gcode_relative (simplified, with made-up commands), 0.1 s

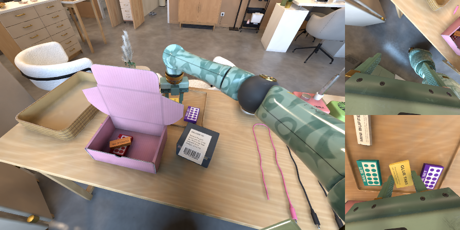R 635 -151 53, 0 0 -100, -19 -98 0, 47. L 363 440 312, 0 0 -100, 0 -100 0, 110. Base. Head -15 47. Camera 169 -20 492, 66 -17 -73, -26 -97 0

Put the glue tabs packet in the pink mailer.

T1 G91 G1 X-10.7 Y-0.8 Z23.1 A0.0 B-0.2 C-0.5 S45.6
